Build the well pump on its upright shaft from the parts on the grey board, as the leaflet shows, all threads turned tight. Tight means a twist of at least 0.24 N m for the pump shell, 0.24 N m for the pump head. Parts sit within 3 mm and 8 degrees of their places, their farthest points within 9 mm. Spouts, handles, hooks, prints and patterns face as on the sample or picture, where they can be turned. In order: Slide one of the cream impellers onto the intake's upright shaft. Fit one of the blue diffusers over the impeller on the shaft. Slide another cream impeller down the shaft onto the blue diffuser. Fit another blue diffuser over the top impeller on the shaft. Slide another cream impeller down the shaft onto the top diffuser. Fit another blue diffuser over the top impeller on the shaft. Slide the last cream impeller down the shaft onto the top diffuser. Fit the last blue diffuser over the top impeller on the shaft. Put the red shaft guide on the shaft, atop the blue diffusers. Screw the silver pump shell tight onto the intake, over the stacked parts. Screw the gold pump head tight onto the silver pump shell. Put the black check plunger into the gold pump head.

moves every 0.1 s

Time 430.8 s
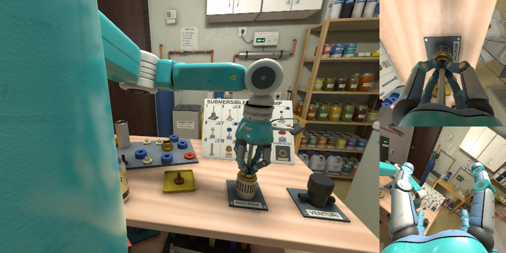C519 R563428265479507598595525518126t500427623i572500623m500572623r428500623e594492202 L538555333499600501558501419011t500512623i513500623m500487624r488500623e469500355 E560519

Lt500503500i503500500m500497500r497500500
Lt500503500r497500500
Li502500500m500498500
Lt500502500r498500500
L500496500t500505500i505500500m500495500r495500500
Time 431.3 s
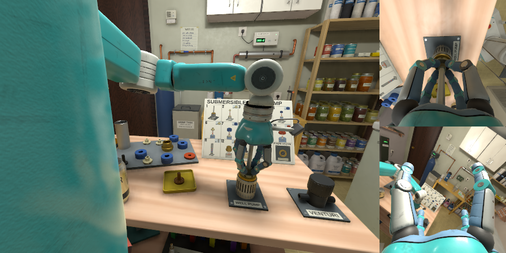C519 R563428265479507598595525518126t500427623i572500623m500572623r428500623e594492202 L537555333499600501558501418018t500516623i516500623m500484624r484500623e469501355 E560519

L500487500t500513500i513500500m500487500r487500500
L499476500t500517500i518500500m500482500r482500500
L499463500t500514500
L499455501
L496457503
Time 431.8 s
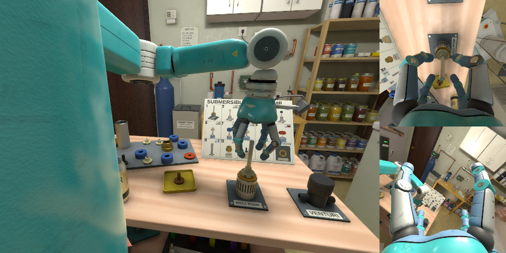C519 R563428265479507598595525518126t500427623i572500623m500572623r428500623e594492202 L537541333500600501558501418053t500533623i533500623m500467624r467500623e469493357 E560519

L490466506500501500500
L478483514499502500500
L468499521499503500500
L461512525500504500500
L458519527500505500500
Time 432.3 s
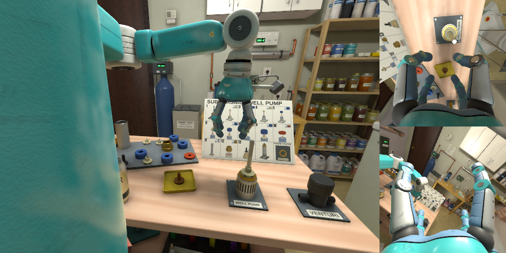C519 R563428265479507598595525518126t500427623i572500623m500572623r428500623e594492202 L524535342500600500554500416056t500534623i535500623m500465624r466500623e454486359 E560519

L458522528500506500500
L458523528500506500500
L458523527500506500500
L458523527500505500500
L458523528500505500500
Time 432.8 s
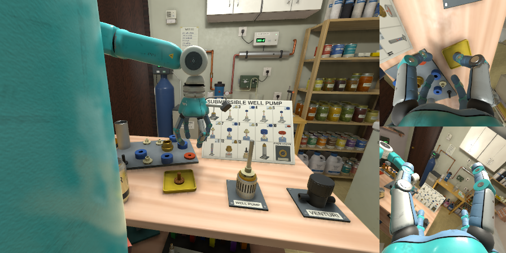C519 R563428265479507598595525518126t500427623i572500623m500572623r428500623e594492202 L501548358500600500545500411056t500534623i535500623m500465624r466500623e431476355 E560519

L459523527500505500500
L462523525500504500500
L467521521500503500500
L477517514
L487512508
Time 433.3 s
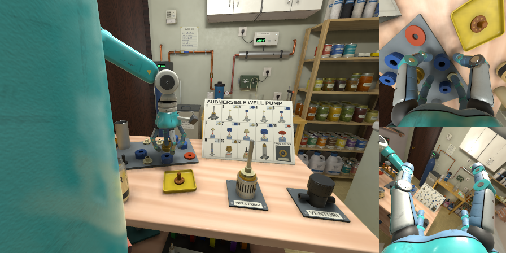C519 R563428265479507598595525518126t500427623i572500623m500572623r428500623e594492202 L484559370500600500539500408056t500534623i535500623m500465624r466500623e424469351 E560519

L494505503
hold
L500499499
hold
L500501500
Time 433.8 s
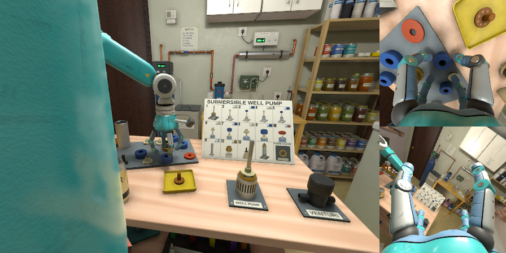C519 R563428265479507598595525518126t500427623i572500623m500572623r428500623e594492202 L482562371500600500539500408056t500534623i535500623m500465624r466500623e423470351 E560519

L499505500
L499510500t500494500i494500500m500506500r505500500
L499512500500499501500
L499511500t500494500m500506500r505500500
L500508500t500494500i494500500m500506500r505500500
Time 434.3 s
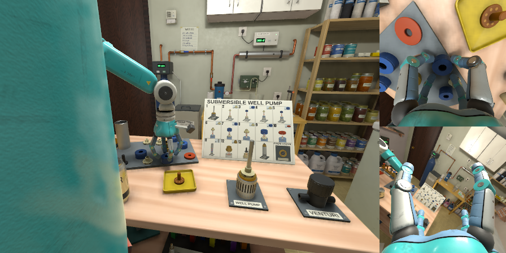C519 R563428265479507598595525518126t500427623i572500623m500572623r428500623e594492202 L482567371500600500540500408046t500529623i530500623m500470624r469500623e424475352 E560519

L499505500t500494500i494500500m500506500r505500500
L499502499t500494500i494500500m500506500r505500500
Lt500500499i494500500m500501500r501500500
Lt500495498i494500498m500508497r506500498
Lt500491496i488500495m500515494r512500495
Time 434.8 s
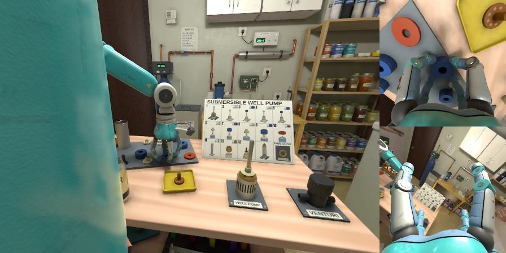C519 R563428265479507598595525518126t500427623i572500623m500572623r428500623e594492202 L482569371500600500540500408040t500526624i525500624m500472624r472500624e424476352 E560519

Lt500486495i483500492m500520492r518500493
Lm500518493
L500498500
L500491500
L500482500
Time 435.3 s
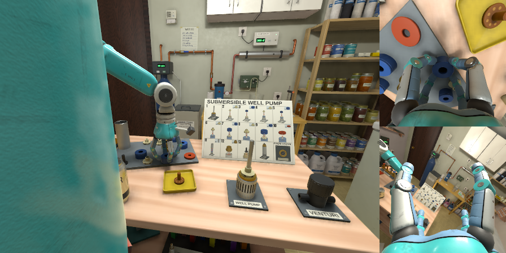C519 R563428265479507598595525518126t500427623i572500623m500572623r428500623e594492202 L482569371499600500540500408037t500524623i524500623m500474623r473500623e424475352 E560519

L503472498
L508464494
L517461488
L526464482
L533471477
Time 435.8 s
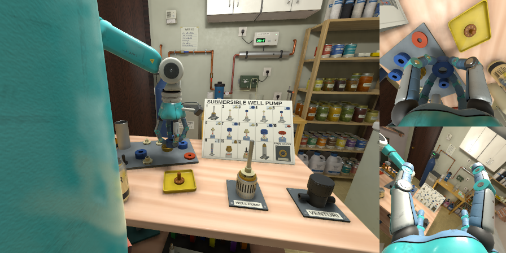C519 R563428265479507598595525518126t500427623i572500623m500572623r428500623e595492202 L489550366499600500540500408037t500524623i524500623m500474623r473500623e425466351 E560519

L536477475
L538480474
L539481473
L538482472
L538482473
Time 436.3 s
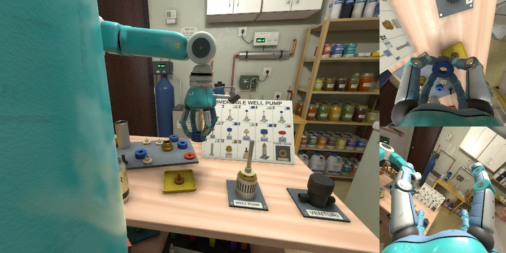C519 R563428265479507598595525518126t500427623i572500623m500572623r428500623e594492202 L507540353499600500539500408037t500524623i524500623m500474623r473500623e438479357 E560519

L539482473
L538483473
L534484475500500499500
L529485479
L520489485m499517493
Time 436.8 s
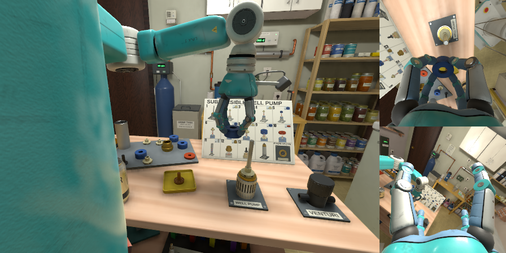C519 R563428265479507598595525518126t500427623i572500623m500572623r428500623e594492202 L529531338500600500539500408037t500524623i524500623m500474623r473500623e461487358 E560519

L512493490m499517493
L505497495m499517493
Li485501493m499517493
Li485501493m498517493r517501494
Lm498517493r517501494
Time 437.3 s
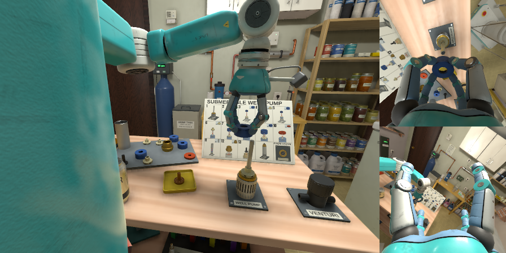C519 R563428265479507598595525518126t500427623i572500623m500572623r428500623e594492202 L533529336500600500539500408037t500524623i524500623m500474623r473500623e465488358 E560519

Li485501494m498517493
Li485501494m498517493r517501493
Li485501494m498517493r517501493
Li485501494m498517493r517501493
Li485501494m498517493r517501493
Li485501494m498517493r517501493
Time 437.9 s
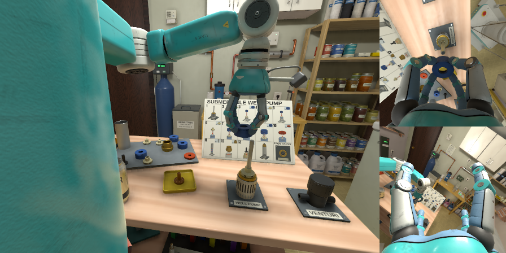C519 R563428265479507598595525518126t500427623i572500623m500572623r428500623e594492202 L533529336500600500539500408037t500524623i524500623m500474623r473500623e465488358 E560519

Li485501494m498517493r517501493
Li485501494m498517493r517501493
L502499498501500501500i485501494m498517493r517501493
L508499496502500502500i485501494m498517493r517501493e514496499
L511500494503500502500i485501494m498517493r517501493e516494499
L511501494503500502500i485501494m498517493r517501493e517496498
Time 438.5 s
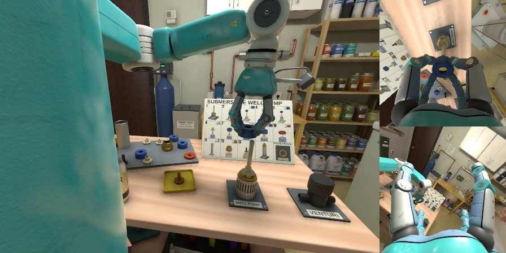C519 R563427265479507598595525518126t500427623i572500623m500572623r428500623e594491202 L536530334497600502539503408037t500524623i524500623m500474623r473500623e470487358 E560519

L508505496i485501494m497517493r517501493e512500498
L504510498i485501494m497517493r517501493
L500518499i485501494m497517493r517501493
L499525499i485501494m497517493r517501493
L499530499i485501494m497517493r517501493
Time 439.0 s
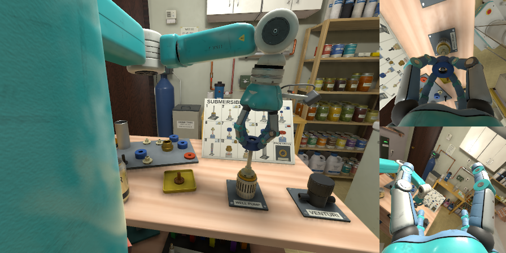C519 R563427265479507598595525518126t500427623i572500623m500572623r428500623e594491202 L538536333496600504539505408037t500524623i524500623m500474623r473500623e472490357 E560519

L499532500i485501494m497517493r517501493
L499529500i485501494m497517493r517501493
L499524499i485501494m497517493r517501493
L499517499i485501494m497517493r517501493
L499511500t500489495i487501495m497515494r516501494
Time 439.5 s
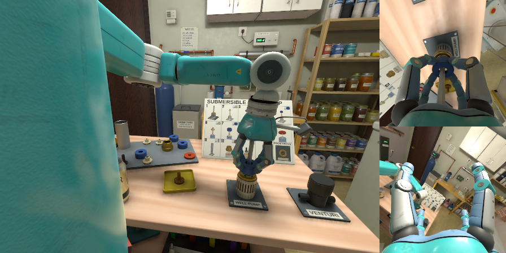C519 R563427265479507598595525518126t500427623i572500623m500572623r428500623e594491202 L538553333496600504539505408037t500524623i524500623m500474623r473500623e472497355 E560519

L500504500501500500500t500495498i494501498m499507498r507501498
L499501500t500501500i501500500m500499500r499500500
Lt500502500i502500500m500498500r498500500
L499499499t500503500i503500500m500497500r497500500
Lt500503500i503500500m500497500r497500500
